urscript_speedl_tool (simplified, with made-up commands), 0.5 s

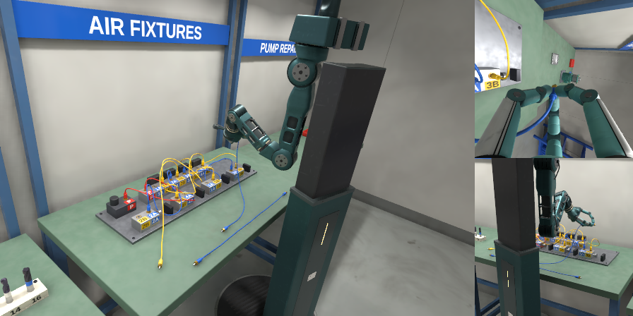R 75 496 1364, 34 45 82, 62 -77 17, 6, tips 0 -12 151, 9 5 150, -10 6 150. Base. Camera 730, 5 41 91, 99 -12 0

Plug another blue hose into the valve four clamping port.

speedl(in_tool([0.078, -0.019, -0.047, -0.06, 0.91, -1.15]), a=5)
rq_move(235)
set_thumb([0.000, -0.001, 0.000])
set_index([0.001, -0.001, -0.002])
set_middle([0.000, 0.002, 0.000])
set_base([0.000, 0.000, 0.000])
